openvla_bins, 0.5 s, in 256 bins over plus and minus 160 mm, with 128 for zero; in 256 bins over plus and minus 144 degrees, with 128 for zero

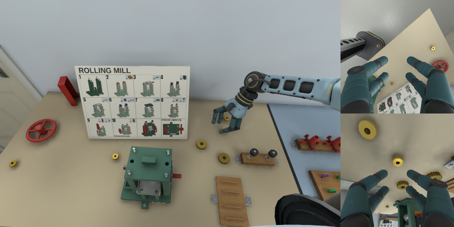R 210 51 699, -40 71 59, 43 71 -56, 35, tips 19 -26 131, 19 26 131, -19 26 131, -19 -26 131. L -461 155 329, 0 63 78, -72 -54 43, 35, tips 18 26 131, 19 -25 131, -19 -26 131, -19 26 131. Base. Camera 1485, 0 -62 -78

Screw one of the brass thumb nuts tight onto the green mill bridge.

130 144 148 128 128 128 81 128 128 128 128 128 128 128 128 128 128 128 128 128 128 128 128 128 128 81 128 128 128 128 128 128 128 128 128 128 128 128 128 128 128
